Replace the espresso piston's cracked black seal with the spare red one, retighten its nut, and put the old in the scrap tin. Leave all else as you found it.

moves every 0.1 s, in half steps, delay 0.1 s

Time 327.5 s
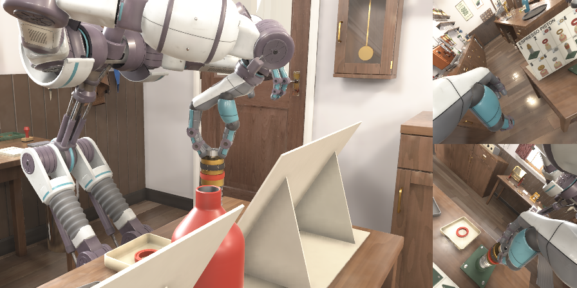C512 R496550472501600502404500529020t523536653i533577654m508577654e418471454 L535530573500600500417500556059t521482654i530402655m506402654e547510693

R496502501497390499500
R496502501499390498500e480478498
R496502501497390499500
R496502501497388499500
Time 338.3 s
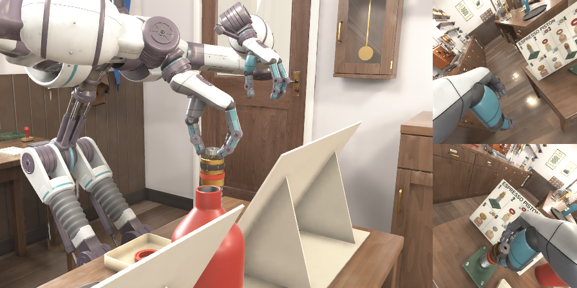C512 R496550472500600500595500468031t522532653i534584654m509584654e361479446 L534530574500600500417500556059t521482654i530402655m506402654e547510693

R503500501498582501500i500502500e571478499
R503500501499590503500t500501501i500499501
R503500501499598503500e609470505
R503502501497606503500t500501500
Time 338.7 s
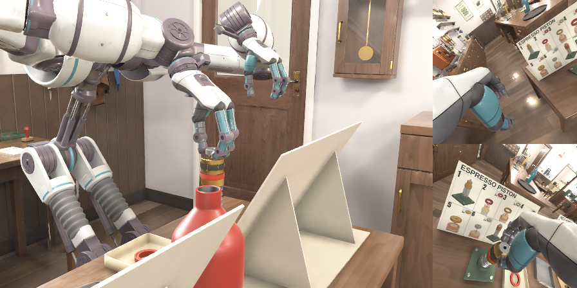C512 R496550472500600501558501418037t522529653i533587655m509587654e373477446 L534529574500600500417500556059t521482654i530402655m506402654e547510693

R503500501497610503500e630476516
R503500501498610505500e626482522
R503500501498610505500e617482527
R503500501498610505500e603488528
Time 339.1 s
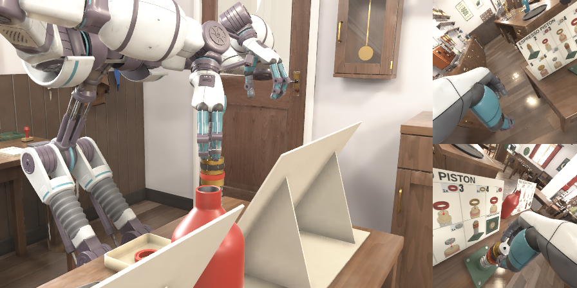C512 R496550472501600501480501402036t522530653i533586655m509586654e398473448 L534530574500600500417500556059t521482654i530402655m506402654e547510693

R502498499498610505500
R500500500499610504500
R502500499501610504500e549518513
R502500499501610504500e533510510
